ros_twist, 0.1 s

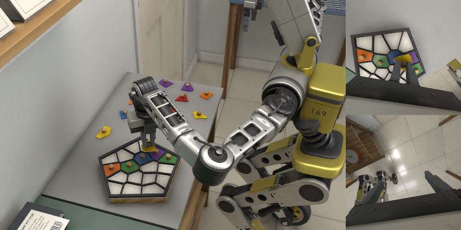R 320 -440 152, 0 0 -100, 0 -100 0, 110. L 389 383 91, 0 -1 -100, -73 -69 0, 15. Base. Camera -47 1096 901, 34 -69 -64, -90 -44 0

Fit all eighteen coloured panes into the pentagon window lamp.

right_twist: {linear: {x: 0.000, y: 0.000, z: 0.000}, angular: {x: 0.00, y: 0.00, z: 0.00}}
right_gripper: {position: 0.110}
left_twist: {linear: {x: -0.015, y: 0.232, z: -0.001}, angular: {x: -0.05, y: 0.02, z: -0.77}}
left_gripper: {position: 0.000}
cmd_vel: {linear: {x: 0.000, y: 0.000}, angular: {z: 0.00}}
